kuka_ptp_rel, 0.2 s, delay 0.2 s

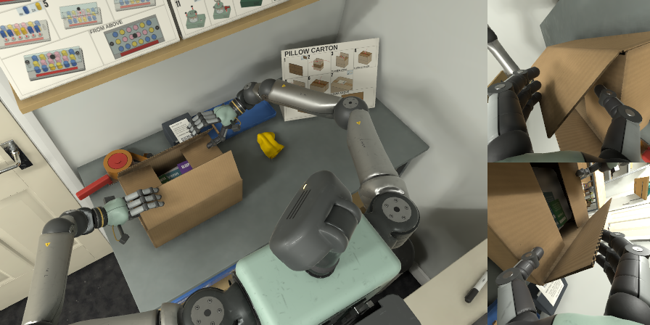R joints 89 28 -105 62 -24 54 75, 680 -9 201, -5 89 -45, 22 45 87, 85, tips 0 -51 145, 23 53 147, 0 52 147, -23 52 146. L joints 85 74 -96 98 -39 50 31, 518 246 199, 6 -89 -44, 24 44 -86, 86, tips 0 51 145, 23 -53 146, 0 -52 146, -23 -53 146. Torso joints 737. Camera -100 259 1258, 49 -27 -83, -48 -88 1

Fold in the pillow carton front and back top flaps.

R: PTP_REL {A1 2.00, A2 0.00, A3 -2.21, A4 1.96, A5 0.27, A6 -1.19, A7 -4.20}
R: GRIP(98.3)
L: PTP_REL {A1 0.70, A2 -1.24, A3 0.71, A4 -0.45, A5 -2.64, A6 -1.69, A7 4.95}
L: GRIP(96.5)
